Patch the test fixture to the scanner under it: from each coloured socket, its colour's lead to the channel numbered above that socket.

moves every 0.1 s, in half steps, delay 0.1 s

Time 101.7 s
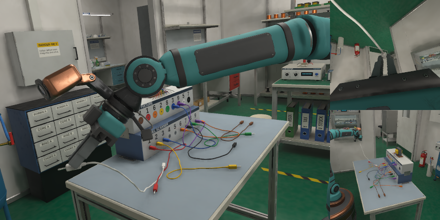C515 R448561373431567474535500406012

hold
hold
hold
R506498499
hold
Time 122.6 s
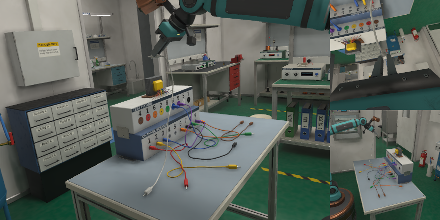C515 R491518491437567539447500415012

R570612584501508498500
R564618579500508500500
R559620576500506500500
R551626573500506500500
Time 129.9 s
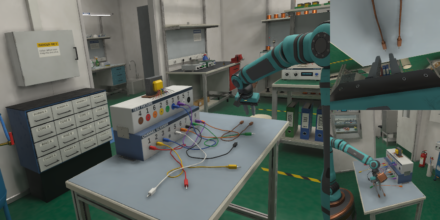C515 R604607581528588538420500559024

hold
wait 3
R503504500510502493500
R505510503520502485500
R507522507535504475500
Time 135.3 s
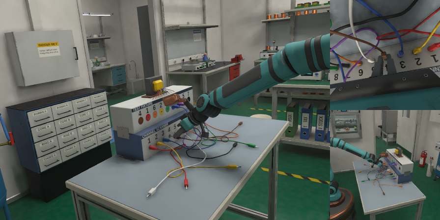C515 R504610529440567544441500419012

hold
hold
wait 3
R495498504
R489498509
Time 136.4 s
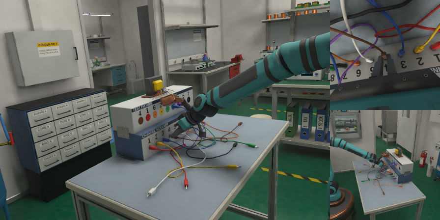C515 R501610532440568543441500419012

R482498512
R482498512
R485498511
hold
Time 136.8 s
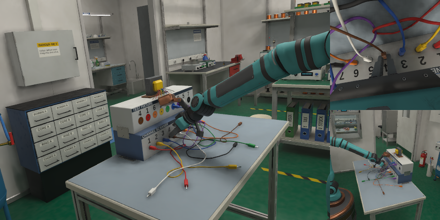C515 R499610533441568543441500419012

hold
R496498502
R501498498503500502512
R502498497
hold
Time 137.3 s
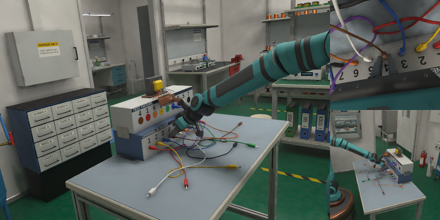C515 R499610533441568543441500419016

hold
R504492498
R508474496
R518448495
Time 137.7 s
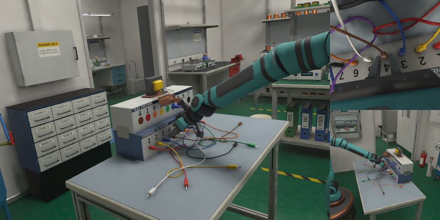C515 R499610533440567544441500419024

R531414505498502499500
R541390519497504498500
R548378539495506497500
R548376553495506497500
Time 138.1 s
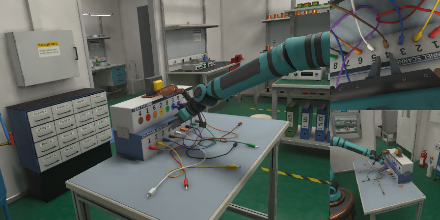C515 R503598534441568544441500420024

R550378567495506497500
R547382575492506497500
R550386582492508497500
R550392585493508495500
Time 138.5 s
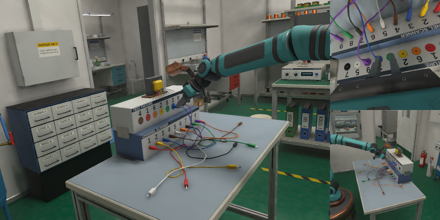C515 R512576545444571543438498422024

R554396590493508495500
R555404595493508495500
R558414602492510497500
R560428609492510497500
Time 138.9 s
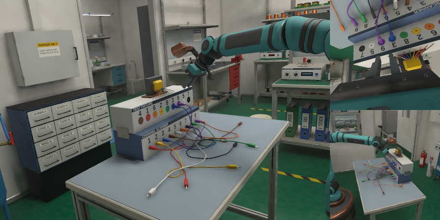C515 R521558561448574542434496425024

R565448617491510496500
R567474621489510495500
R565516617487512494500
R560552606487514494500
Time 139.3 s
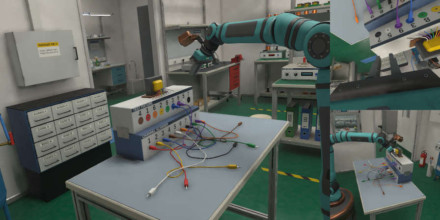C515 R531548579452578540430493429024

R549590586487514494500
R538614564489512495500
R526632543488510496500
R519638528490510497500
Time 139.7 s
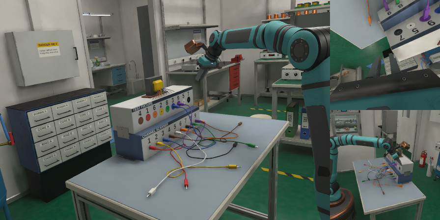C515 R541559598457583537424490435024

R512644518491510496500
R507642510492508497500
R504632505492506497500
R504616501494504498500
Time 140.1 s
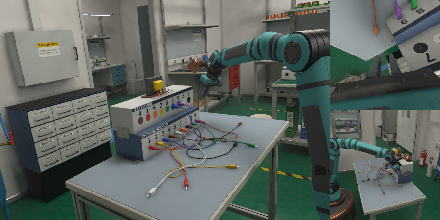C515 R544587604462586533420487441024

R503590500
R501564498498502499500
R500534497
hold
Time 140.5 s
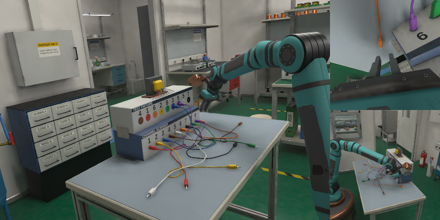C515 R545606604463587531419486443024

hold
hold
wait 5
R500502500510506507500
R498510503521510515500
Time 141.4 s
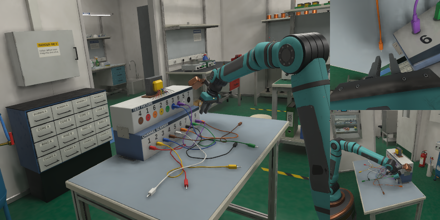C515 R544608604463588531419486444024

R497518505535516523500
R495528507543520526500
R499538504538518522500
R503546502527512514500
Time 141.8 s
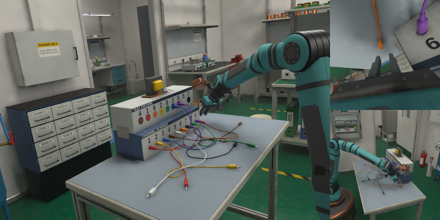C515 R544611605457576549416486448024

R504542501513506506500
R501534498
R500518497
R500506497500500500476
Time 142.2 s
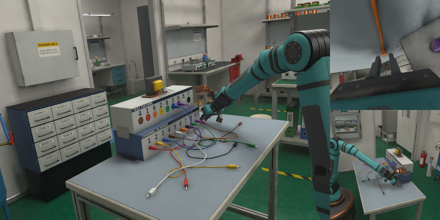C515 R544619606455566560414486451024

hold
hold
hold
hold
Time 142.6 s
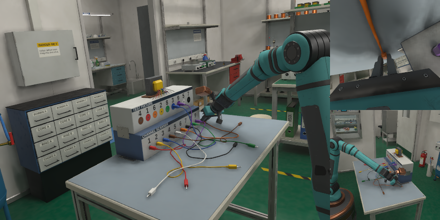C515 R544620606455567560414486451012

hold
R507472490
R515444479
R529408459503496500500
R539388442501494498500
R549380424502490497500
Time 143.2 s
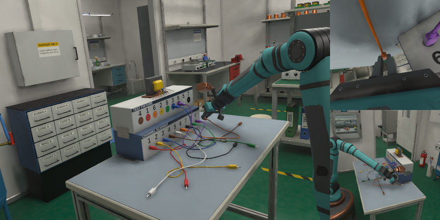C515 R546612603455566560414486451012

R552382412502488497500
R552390399502488497500
R547394391502488497500
R538402380502486497500
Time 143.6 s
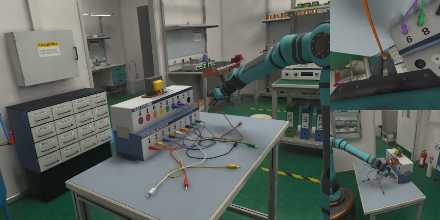C515 R555592589452566558417488445012

R528408373502484494500
R507420365502482494500
R485428362503480495500
R456444361503480495500
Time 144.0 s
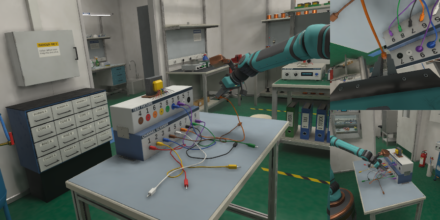C515 R561575567449567554422492437012

R434456365503480495500
R411472373503480495500
R397488383502480497500
R383500395504482498500
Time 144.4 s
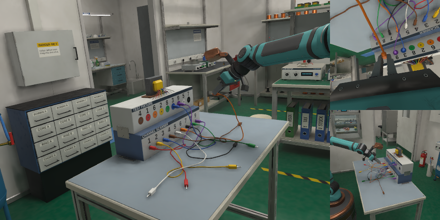C515 R550567543445567550430496428012

R372510407503486500500
R363520420503488500500
R357528436500490500500
R353534455500490500500
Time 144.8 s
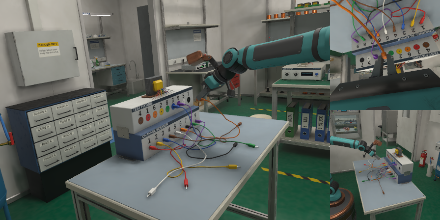C515 R529568526442567546437499422012

R352538474
R362542498502496501500
R378544517
R407538527502498501500
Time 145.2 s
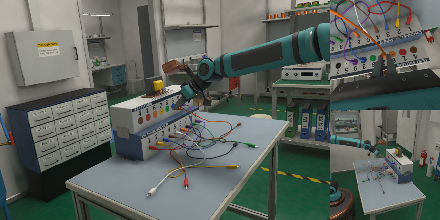C515 R504575520441567544440500420012

R434530527
R466516517
R485506507
hold
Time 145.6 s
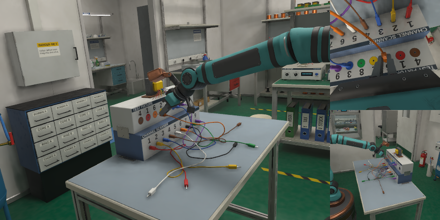C515 R490581525441567544441500420012

hold
hold
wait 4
R497498505
R491498509498498499500
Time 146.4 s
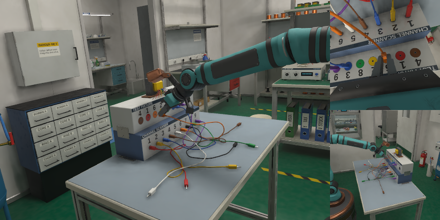C515 R489581525440567544441500419012

R486498512
R484498513
R485496511
R484496513
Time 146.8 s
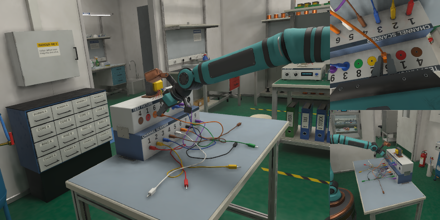C515 R487582527440568543442500419012

R482498515
R484498513
R485498511502502504500
hold
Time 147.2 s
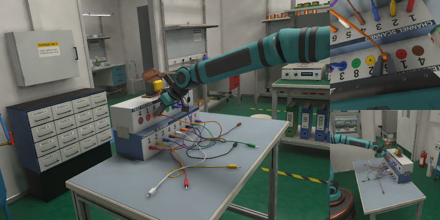C515 R485582528441569542442500419012

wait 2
R498496503
R503498500503500502512
R504498498
hold
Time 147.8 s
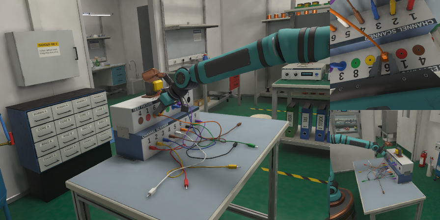C515 R485582529441568543441500419020

hold
R505492496
R513474492500502500500
R525452486500508500500
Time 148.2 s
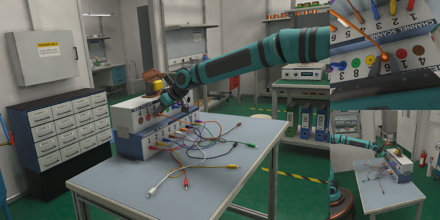C515 R485581528440567543441500419024

R551444477498522499500
R574450472497540498500
R588470469495554497500
R594490471496562495500
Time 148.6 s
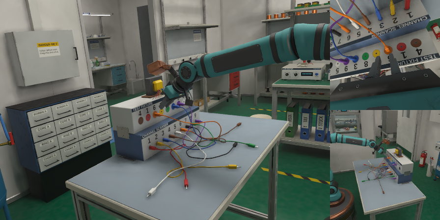C515 R492574525446568549432499426024

R594506474495568494500
R603514475493578495500
R609518474492584497500
R612520474492588497500
